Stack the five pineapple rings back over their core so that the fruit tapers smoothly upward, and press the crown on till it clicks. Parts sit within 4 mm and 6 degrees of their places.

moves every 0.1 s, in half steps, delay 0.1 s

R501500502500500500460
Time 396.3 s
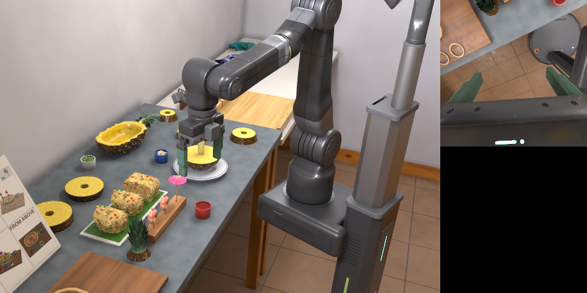C528 R496662526500600500566500575110e566575580

R487510511500494500460
R467526523500484500460
R437540536500470500500
R409548543500456500500
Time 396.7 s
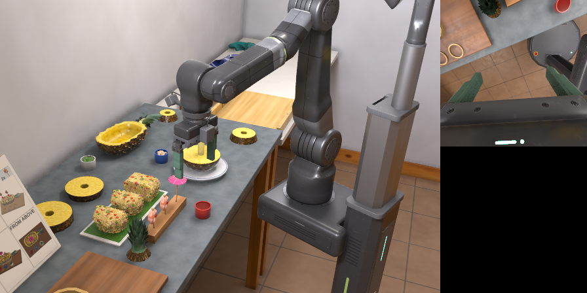C528 R489668530500600500557500582110e561576578

R390542543500446500500
R382532541498440501460
R378522538499436503500
R375514535501432502500
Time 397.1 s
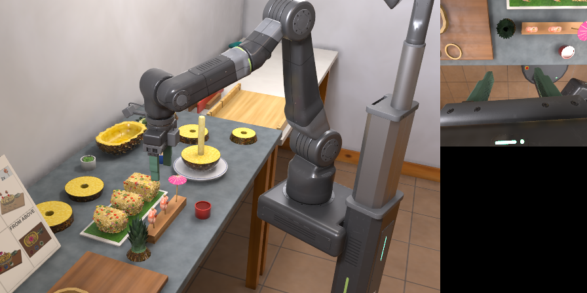C528 R468675538501600499523500597070e549580574

R373512532501430502500
R375510531501428502500
R376512534499428503500
R377516536499428503500
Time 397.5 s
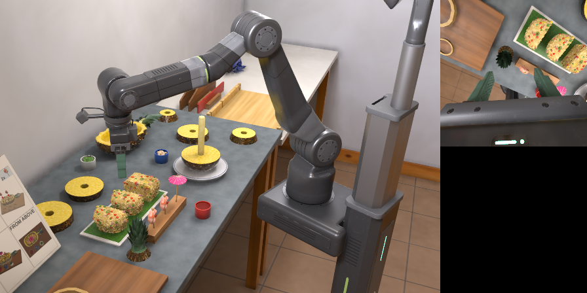C528 R441677545501600500472500596068e529591570

R381526539500428500500
R385536543501428502500
R393550551501432502500
R404562554499434503500
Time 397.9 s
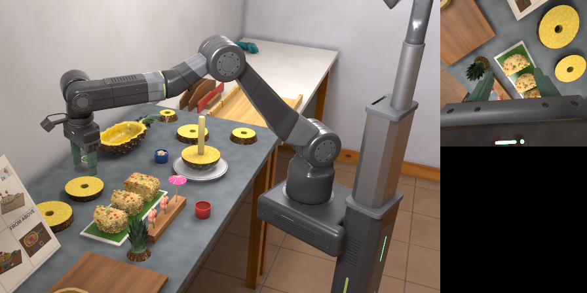C528 R416684554500600500427500569068e508607570

R418578554498438501500
R431590554501442502500
R445602552501448502500
R458608545499454503500
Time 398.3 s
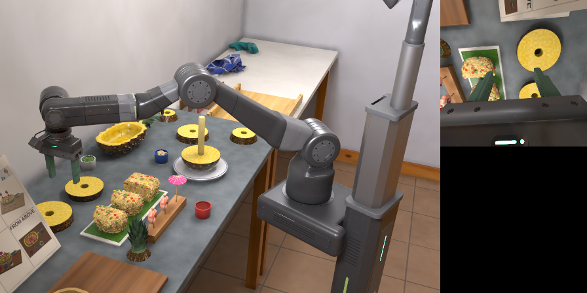C528 R398702565501600500405501531068e491627573

R471606537499468503500
R484598526501484502500
R493576517
R499550507
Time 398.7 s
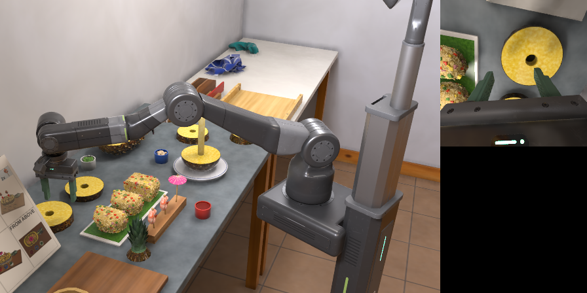C528 R393724573501600500401501511068e483642576

R501524502
hold
hold
hold
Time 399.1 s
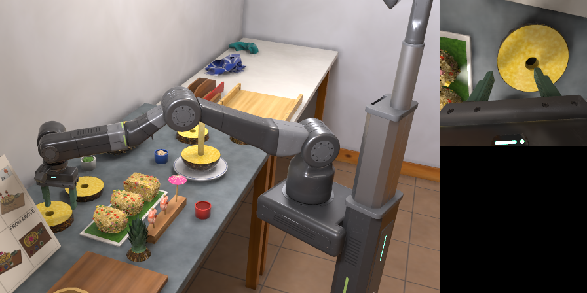C528 R392729573500600500401500511068e482646576

R504498500
R504502498
R505514493
R505528487
R504536489
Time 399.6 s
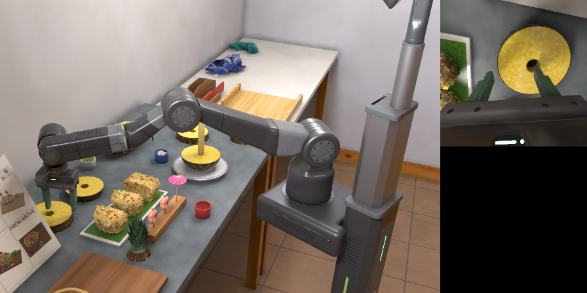C528 R393732572500600500401500511068e482648575

R503536496
R503532501
R503528501
R503516501
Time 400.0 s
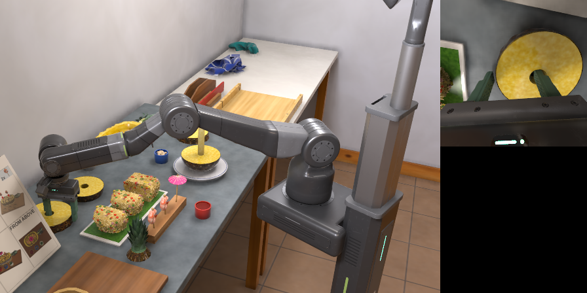C528 R393739571500600500401500511068e481651575

hold
hold
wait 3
R504496500
hold
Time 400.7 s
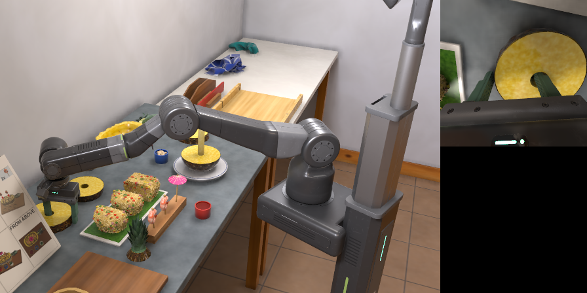C528 R392741571500600500401500511068e480652575

R504496500
hold
hold
R503496501500500500460
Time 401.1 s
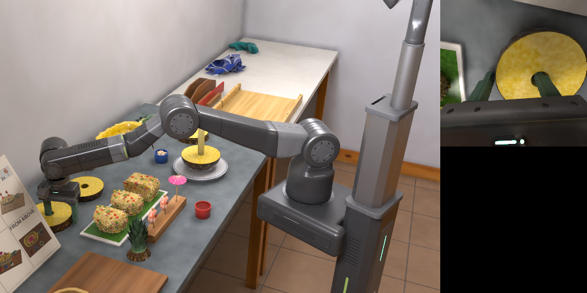C528 R393741571500600500401500511068e481651575

R503496501500500500460
R503498501500500500460
hold
R504498500500500500460
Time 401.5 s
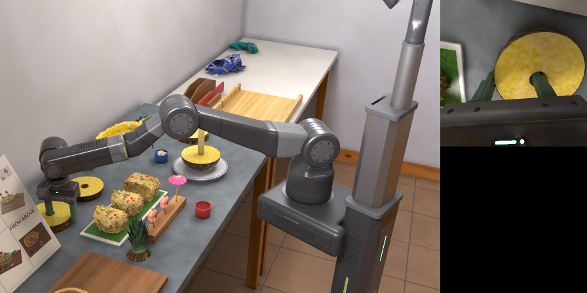C528 R393740571500600500401500511060e481652575

R503498501498500501490
R503496501498500501490
R503486501500500500490
R502474499
R502466499
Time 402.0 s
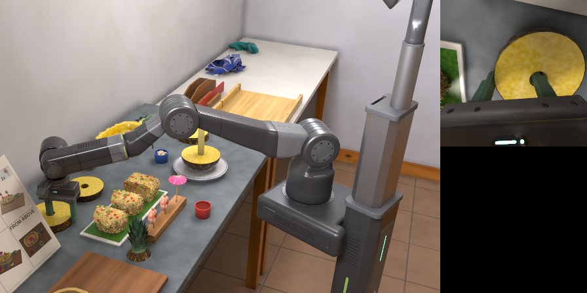C528 R393740571501600500401501511060e481651575

R502470499
R503480501
R503490501499500503500
hold
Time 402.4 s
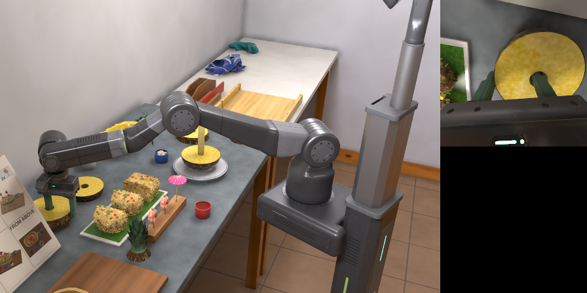C528 R393735571501600500401501511060e481648575

R503494501501500502500
hold
R502496499
R504490500
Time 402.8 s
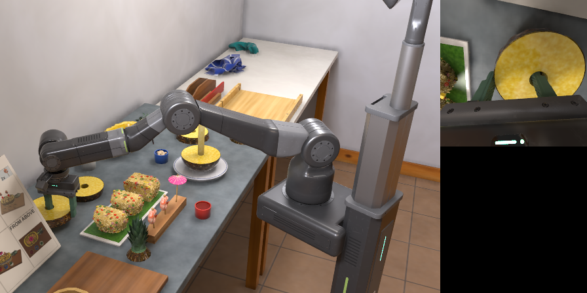C528 R393735571500600500401500511060e481648575

R518464505
R532434506
R551404499499502503500
R565392488501508502500
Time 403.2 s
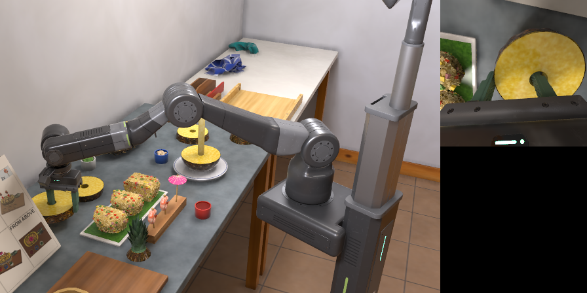C528 R396729572500600500401500511060e484640576

R574386470500522500500
R578394455500534500500
R583406448500538500500
R587422450500532500500
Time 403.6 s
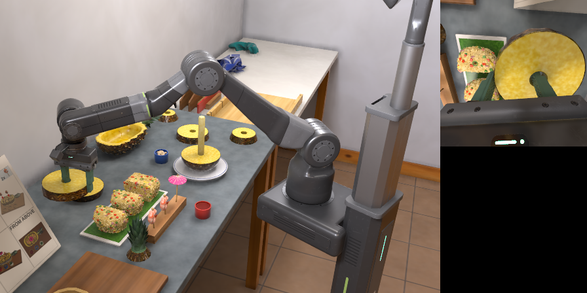C528 R410707566500600500403500526060e498617575

R579444465500520500500
R563466482
R535484494
hold
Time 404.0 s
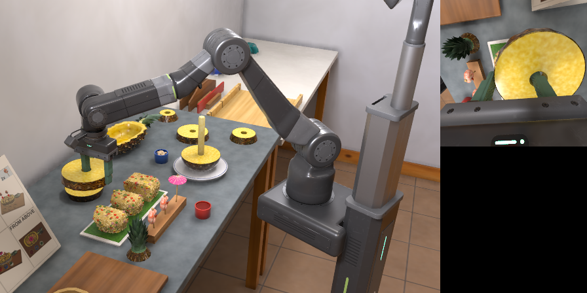C528 R427694559500600500409500541060e513601573

hold
hold
hold
hold
B501496505
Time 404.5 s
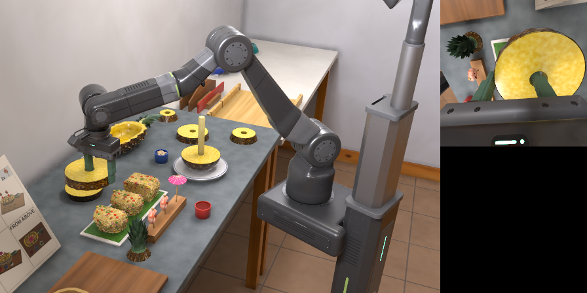C528 R427694559500600500409500541060e513601573

B502487518
B504475535
B507464550
B509456560
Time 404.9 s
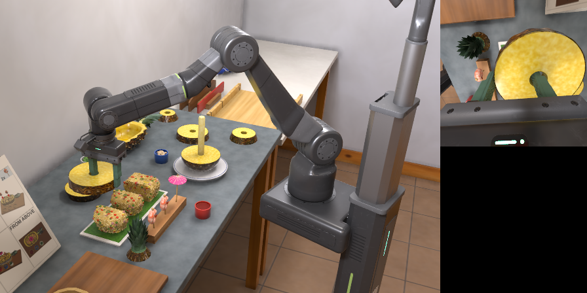C528 R433694553500600500406500534060e517601574

B510452566
B510452567
B509455563
B507462553
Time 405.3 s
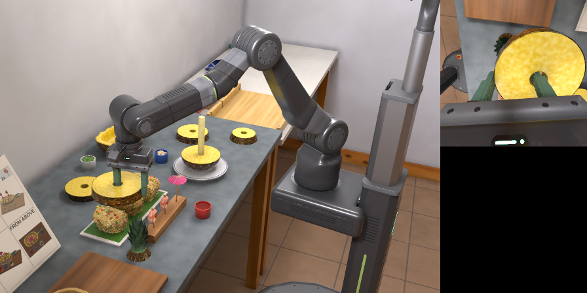C528 R453694541500600500401500516060e530601577

B505472539
B503485522
hold
R500496500
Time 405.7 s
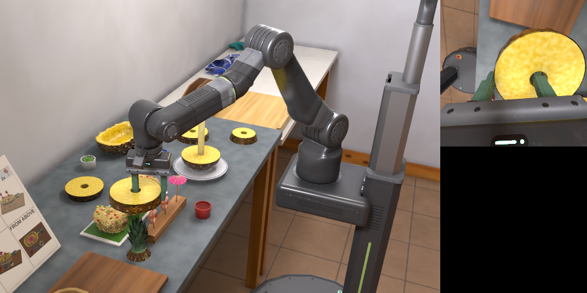C528 R464694537500600500400500506060e538602580

hold
hold
hold
hold
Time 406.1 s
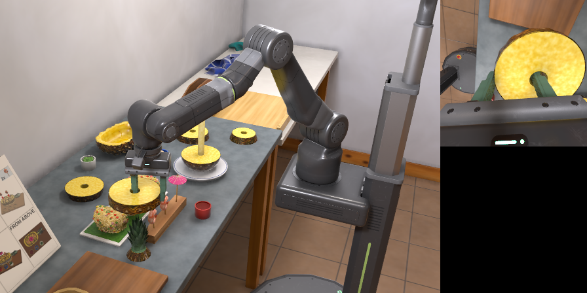C528 R463694537500600500400500506060e538601580

hold
R517508485
R535518463
R549524433501504502500
R558526413501510502500
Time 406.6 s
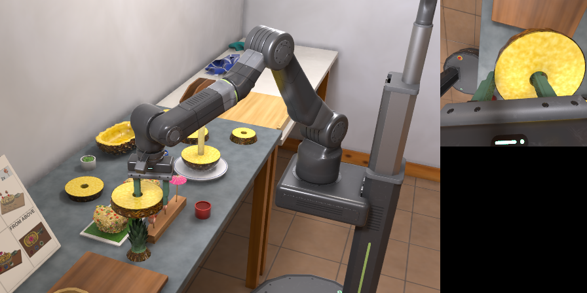C528 R466697533500600500400500506060e539602578

R569536414498514501500
R576550433498518501500
R575562476498520501500
R571572516500520500500
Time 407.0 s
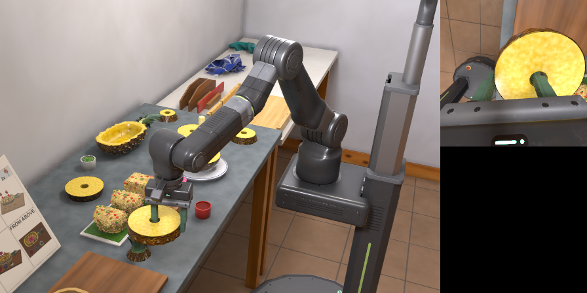C528 R480705516500600500401500516060e545605569

R560578553500520500500
R552578573500520500500
R545578582500516500500
R539576579501512502500
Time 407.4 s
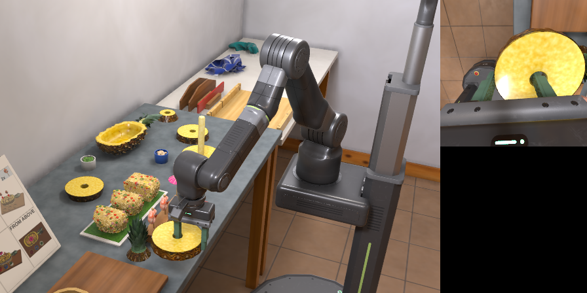C528 R494725526500600500405500532060e548603569

R528564562501508502500
R520550539
R511534522
R504522509
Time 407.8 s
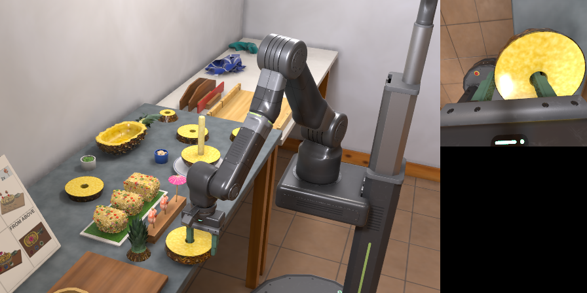C528 R499737537500600500407500536060e546604569

R502510504
hold
hold
R501500502500500500514
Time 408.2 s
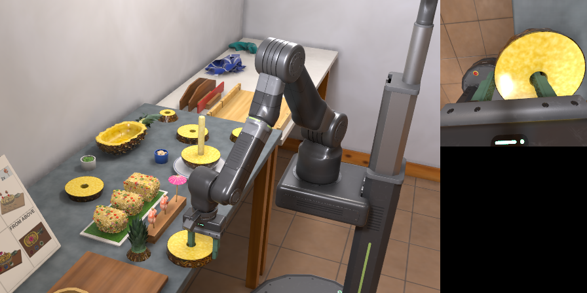C528 R500740537500600500407500536060e545606567

R501500502500500500506
hold
hold
hold
hold
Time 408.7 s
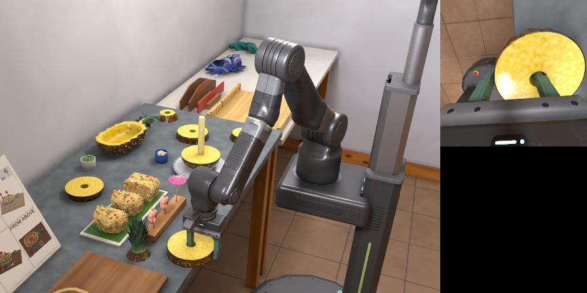C528 R500740538500600500407500536066e545606567

R503488501
R503466501502500504500
R504456500504500512500
R508464498507500519500
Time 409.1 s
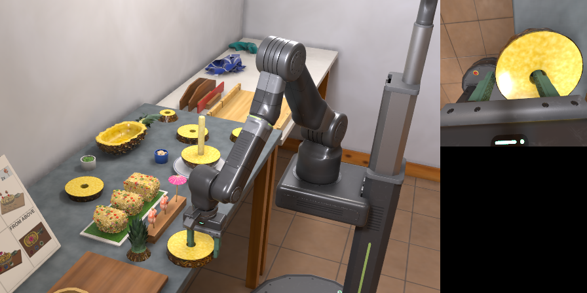C528 R500738537499600500407499536066e546604568

R513484496512500530500
R517498494516500541500
R520506495517500547500
R520510495518500549500
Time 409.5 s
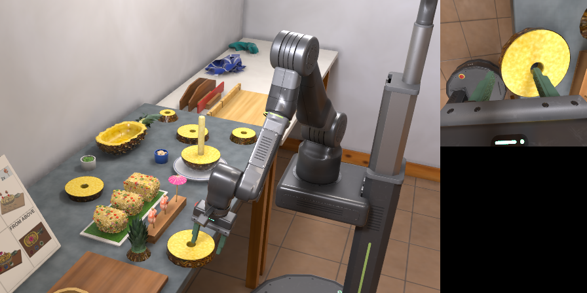C528 R502733537478597509409477535066e555601566

R515512495518500549500
R511510495518500549500
R507508496518500549500
R504508498518498549500
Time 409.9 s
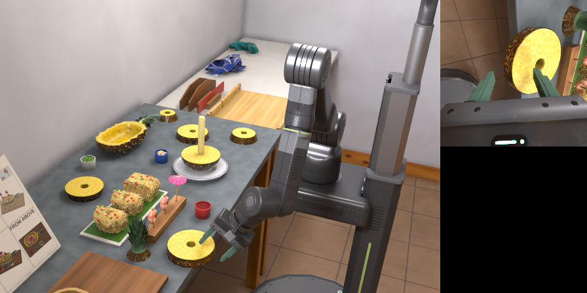C528 R506736535443578523427438528066e563610553

R501508502518498549500
R499506503516500550500
R496506502516500550500
R493506504518500549500
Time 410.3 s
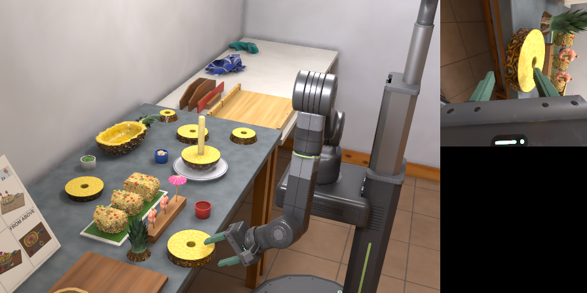C528 R506737535419549532454413518066e566625540

R487504506519500548500
R482500509519500548500
R480498510517500543500
R480498510512500532500
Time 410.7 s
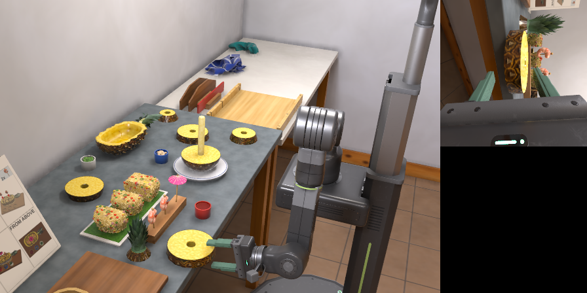C528 R504738535408518536483402506066e565639533

R487498509508500521500
hold
hold
hold
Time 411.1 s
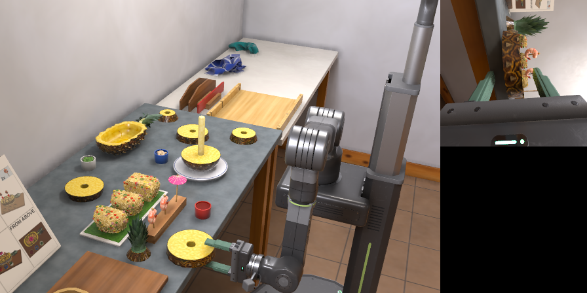C528 R501738537407500536500400500066e562649530

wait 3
R496500502
hold
hold
R499500503
